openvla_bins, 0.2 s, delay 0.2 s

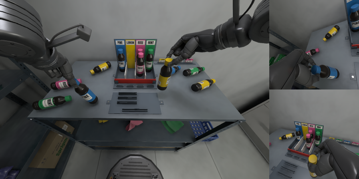R 130 -108 336, -59 55 60, 0 -74 67, 13, tips 15 28 124, 15 66 125, 7 45 62, -10 42 56, -22 42 51. L -232 -30 342, 1 67 74, 58 60 -55, 13, tips 15 -28 124, 15 -66 125, 6 -45 63, -10 -43 56, -22 -42 51. Base. Head 2 40. Camera 1290, 0 -67 -74

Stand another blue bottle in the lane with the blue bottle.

95 117 136 128 154 153 0 128 128 128 128 128 128 128 128 128 128 128 128 128 128 128 127 128 128 128 128 128 0 128 128 128 128 128 128 128 128 128 128 128 128 128 128 128 128 128 128 128 128
